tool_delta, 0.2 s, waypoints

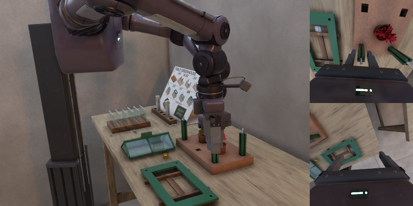R 131 310 721, 0 100 0, 0 0 -100, 110. L 193 448 986, 0 100 1, 93 -1 37, 36. Base. Camera 1391, -2 27 96, 100 7 0

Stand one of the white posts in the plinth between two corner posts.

R500500500500500500500 L501499483 B500500500
